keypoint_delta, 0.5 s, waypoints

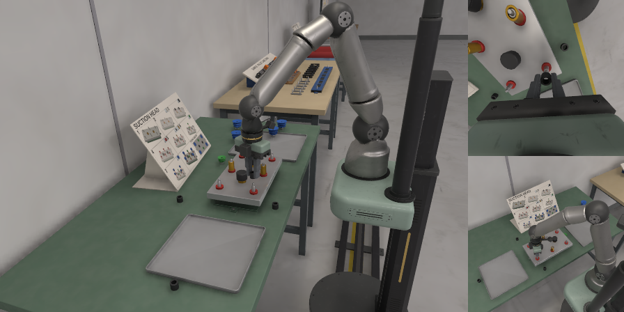R 34 564 1030, 0 100 0, 74 0 -67, 21. Base. Camera 700, -2 44 90, 100 5 0

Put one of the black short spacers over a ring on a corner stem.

R500526499515500486485500514 B500500500
